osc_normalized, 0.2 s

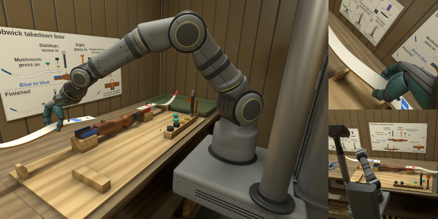R 575 277 143, 9 13 -99, 99 11 11, 31, tips 14 17 105, 19 60 105, 4 61 106. Base. Camera -30 578 388, 50 -82 -29, -85 -53 3

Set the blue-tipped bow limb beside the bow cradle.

[0.020, 0.011, -0.068, 0.006, 0.000, -0.056, 0.61, 0.000, 0.000, 0.000, 0.000, 0.000, 0.000, 0.000, 0.000, 0.000, 0.000, 0.000, 0.000]
